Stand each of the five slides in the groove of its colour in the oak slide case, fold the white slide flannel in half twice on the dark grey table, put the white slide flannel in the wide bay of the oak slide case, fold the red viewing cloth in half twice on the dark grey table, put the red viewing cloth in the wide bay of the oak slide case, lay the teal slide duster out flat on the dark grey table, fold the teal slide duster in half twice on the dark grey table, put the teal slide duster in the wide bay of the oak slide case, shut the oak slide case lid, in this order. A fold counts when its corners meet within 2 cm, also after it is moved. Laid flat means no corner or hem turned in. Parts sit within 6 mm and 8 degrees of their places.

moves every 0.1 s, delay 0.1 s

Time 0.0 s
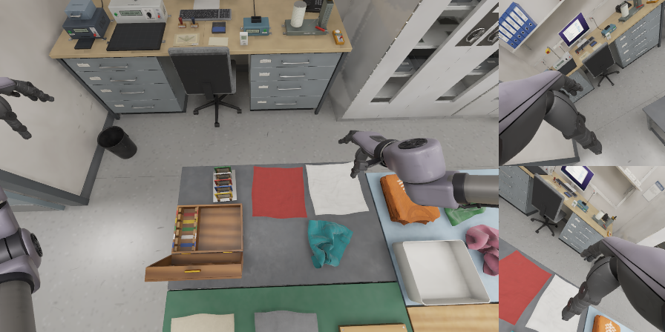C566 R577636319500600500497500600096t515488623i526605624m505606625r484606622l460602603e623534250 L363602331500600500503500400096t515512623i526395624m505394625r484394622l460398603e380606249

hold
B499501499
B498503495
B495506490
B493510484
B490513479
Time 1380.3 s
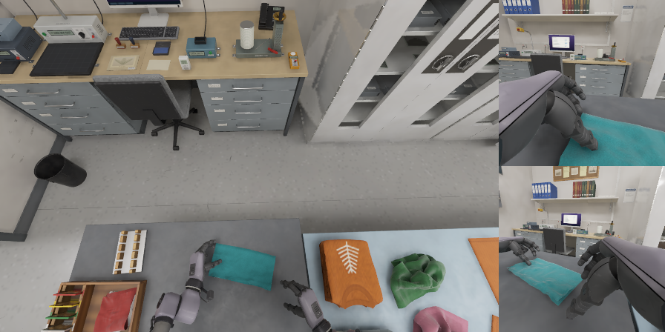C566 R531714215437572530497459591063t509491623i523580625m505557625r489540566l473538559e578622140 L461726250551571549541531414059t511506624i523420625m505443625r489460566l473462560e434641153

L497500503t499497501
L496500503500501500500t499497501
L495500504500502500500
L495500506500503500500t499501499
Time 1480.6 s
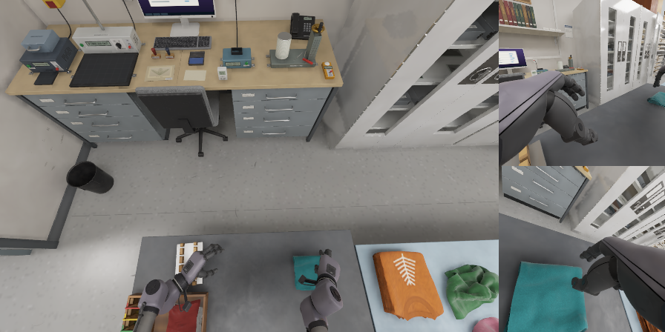C565 R569734238506600494551502586053t520536624i526601626m505606625r489540566l473538559e548639155 L462721243568572516477541412073t515497624i524409626m505409626r489460566l473463560e421641158

R500505501503511497500
R501506500502510497500
R500506500502509497500
R500506500501506498500
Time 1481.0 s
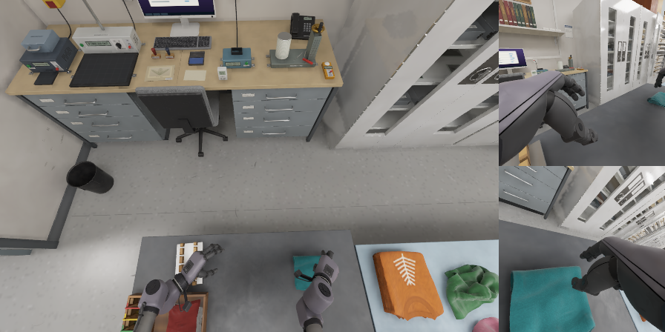C565 R569737239511599497566495575053t520536624i526601626m505606625r489540566l473538559e545640158 L462721243568572516477541412073t515497624i524409626m505409626r489460566l473463560e421641158

R500506500
R500506500
R500505500
hold
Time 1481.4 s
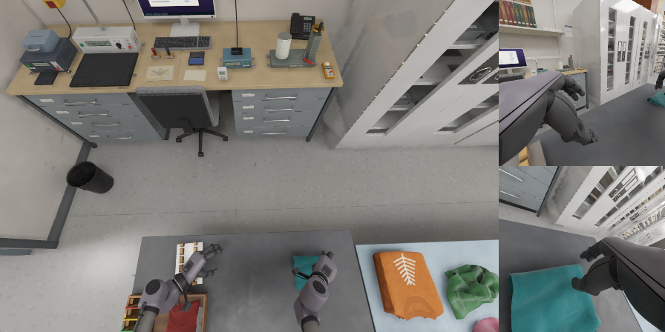C565 R569739239512599497570493571053t520536624i526602626m505606625r489540566l473538559e545642160 L462721243568572516477541412073t515497624i524409626m505409626r489460566l473463560e421641158

R500501500
hold
hold
R501502497
R502503495
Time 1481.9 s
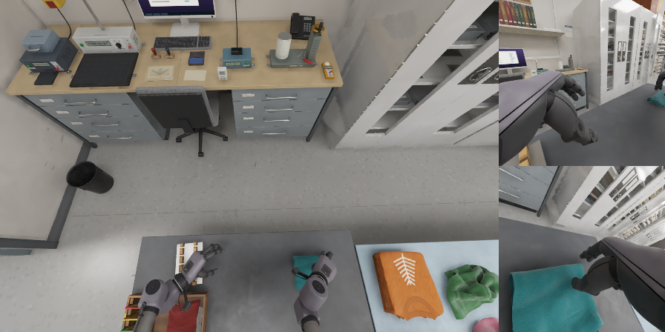C565 R569740239512599497570493571053t520536624i526602626m505606625r489540566l473538559e545642160 L462721243568572516477541412073t515497624i524409626m505409626r489460566l473463560e421641158

R502503496
R501503499
R500503501
hold
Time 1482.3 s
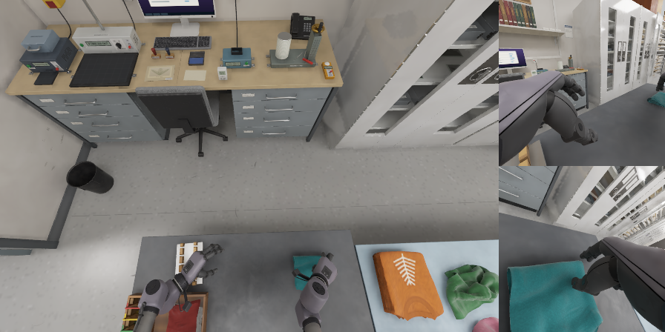C565 R570741238512599497570493571053t520536624i526602626m505606625r489540566l473538559e546642160 L462721243568572516477541412073t515497624i524409626m505409626r489460566l473463560e421641158

R499501502500498500500
R498501503500496500500
R498501505500494500500
R498500507500492500500
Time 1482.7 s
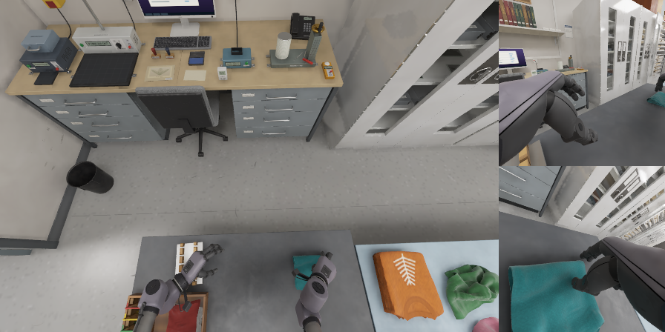C565 R570742238512599498568493573053t519536624i526602626m505606625r489540566l473538559e546642161 L462721243568572516477541412073t515497624i524409626m505409626r489460566l473463560e421641158

R497500509501490500500
R497501510501489500500
R497501510500487500500
R496500512500486500500
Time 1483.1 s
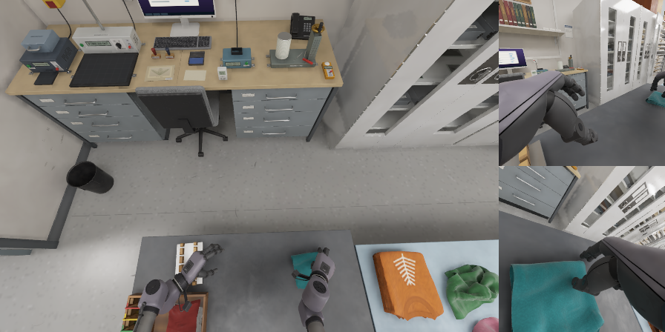C565 R569742242513599500557493582053t519536624i526602626m505606625r489540566l473538559e549643161 L462721243568572516477541412073t515497624i524409626m505409626r489460566l473463560e421641158

R496500513500486500500
R496501513500487500500
R496500512500488500500
R496500511500489501500
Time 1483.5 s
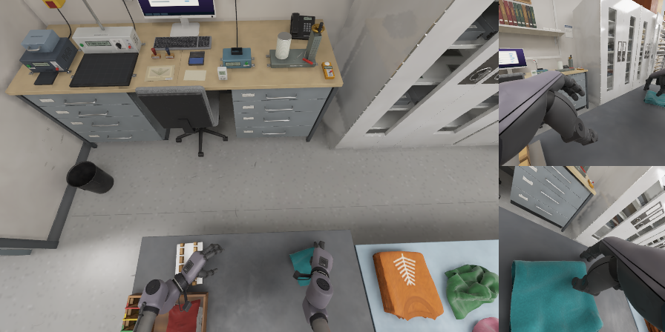C565 R567742247513599502539493592053t519536624i526602626m505606625r489540566l473538559e552644162 L462721243568572516477541412073t515497624i524409626m505409626r489460566l473463560e421641158

R496501511500490501500
R496500512501491500500
R496500512501492500500
R496500512500493500500
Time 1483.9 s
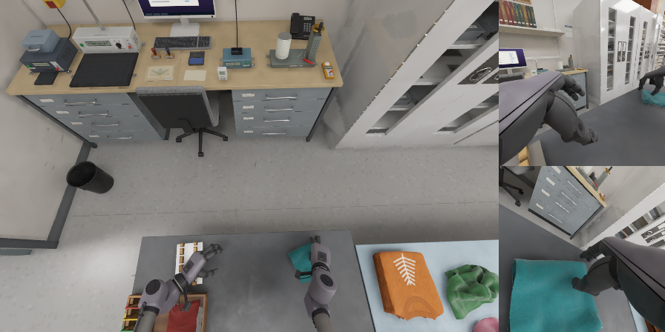C565 R565742252512599504524493597053t519536624i526602626m505606625r489540566l473538559e553645164 L462721243568572516477541412073t515497624i524409626m505409626r489460566l473463560e421641158

R496500512500493500500
R495500512500494500500
R496500511500495500500
R496501511500495500500
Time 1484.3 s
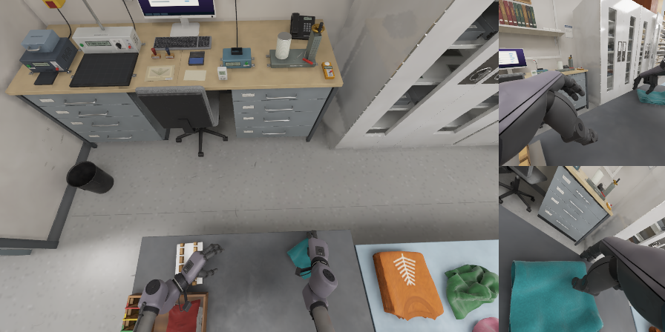C565 R564742257511599506515493599053t519536624i526602625m505606625r489540566l473538559e552647167 L462721243568572516477541412073t515497624i524409626m505409626r489460566l473463560e421641158

R496500512500495500500
R497500511500496500500
R498500507
hold
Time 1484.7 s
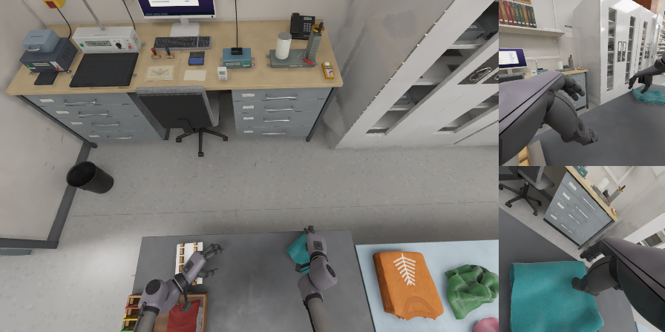C565 R562742262511599506507493600053t519536624i526602625m505606625r489540566l473538559e550648171 L462721243568572516477541412073t515497624i524409626m505409626r489460566l473463560e421641158

hold
R501500503498501500500
R501501506495500501500
R499501507493500501500
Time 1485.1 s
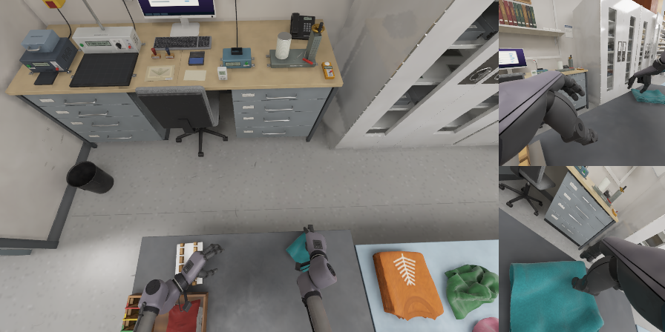C566 R567740263511599505507494600053t519536624i526602625m505606625r489540566l473538559e554646172 L467719243568572515477541412073t515497624i524409626m505409626r489460566l473463560e426639158

R498501506493499501500
R499501505492499501500
R500502505491499502500
R500502506491500502500
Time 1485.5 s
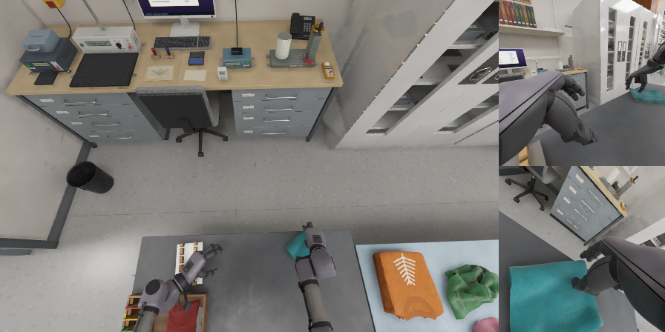C565 R561742265509599495506505600053t519536624i526602625m505606625r489540566l473538559e547650176 L462721243568572516477541412073t515497624i524409626m505409626r489460566l473463560e421641158

R499501506491500501500
R499501506491499501500
R499502506491499501500
R500501506491500501500
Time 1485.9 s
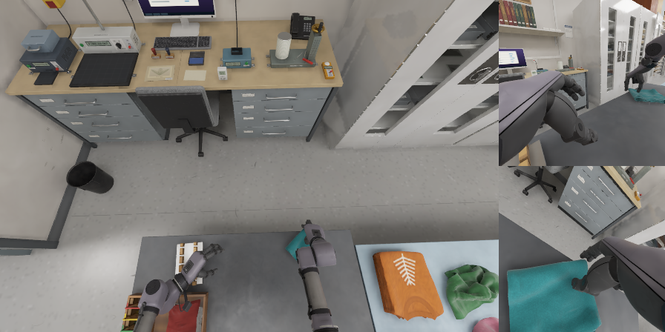C565 R561743267506598481505518598054t519535624i526602625m505606625r489540566l473538559e548652182 L462721243568572516477541412073t515497624i524409626m505409626r489460566l473463560e421641158

R500502505491500501500
R500502505490500502500
R500501506490500502500
R499502506490499501500
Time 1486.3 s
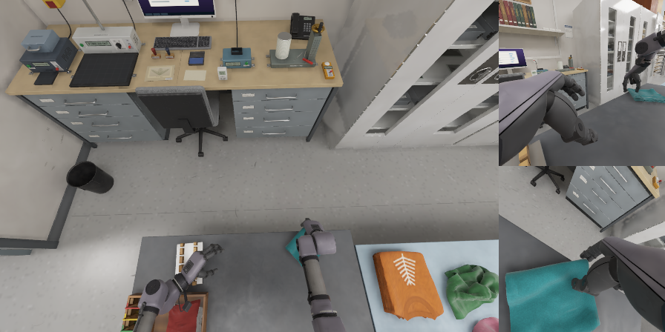C565 R561743268504595468504532595055t519535624i526603625m505606625r489540566l473538559e549654190 L462721243568572516477541412073t515497624i524409626m505409626r489460566l473463560e421641158

R499502505490499501500
R499501505490500501500
R500502506489500501500
R500502506489500501500
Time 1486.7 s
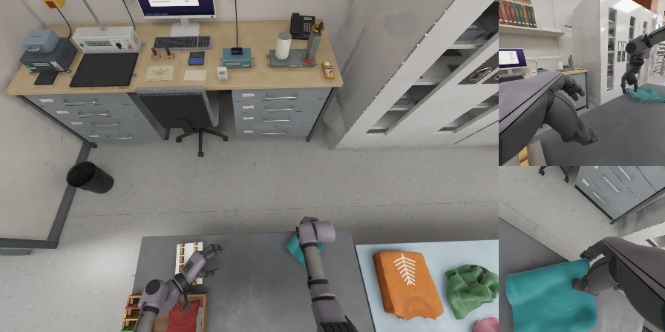C565 R560744270503589454503546589054t519535624i526603625m505606625r489540566l473538559e549656199 L462721243568572516477541412073t515497624i524409626m505409626r489460566l473463560e421641158

R500502506489500501500
R500502505490500501500
R499502505489500501500
R499502505489500501500
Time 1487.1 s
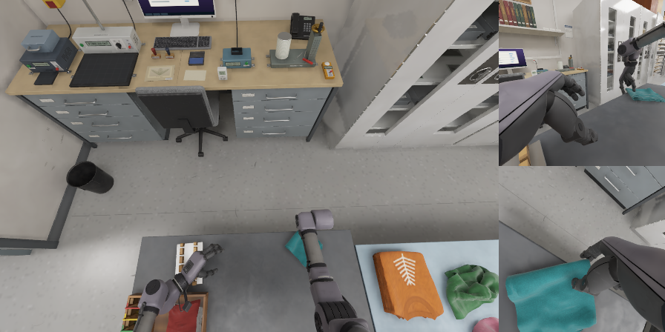C565 R560744272501580440502560580054t519535624i526603625m505606625r489540566l473538559e550656210 L462721243568572516477541412073t515497624i524409626m505409626r489460566l473463560e421641158

R499502505489500501500
R500503504489500500500
R499503505489500500500
R499502505489500501500
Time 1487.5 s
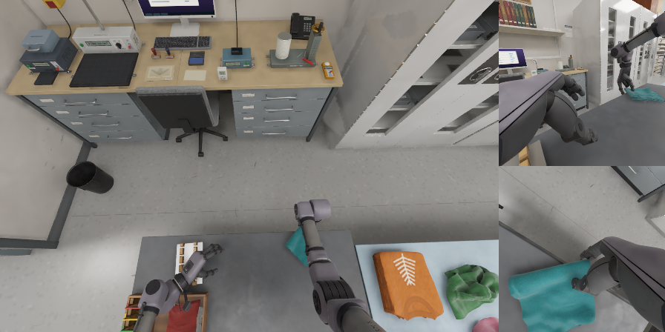C565 R560745273501569427501573569055t519535624i526603625m505606625r489540566l473538559e550655223 L462721243568572516477541412073t515497624i524409626m505409626r489460566l473463560e421641158

R499502505489500501500
R500501502493500500500
hold
hold
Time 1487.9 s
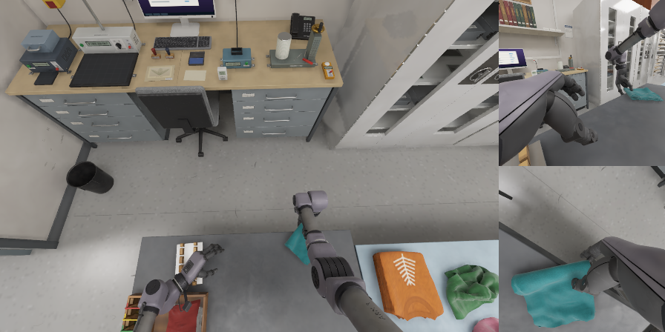C565 R560745275500557418500582557055t519535624i526603625m505606625r489540566l473538559e550651236 L462721243568572516477541412073t515497624i524409626m505409626r489460566l473463560e421641158

hold
hold
hold
Ri500504499m500495500
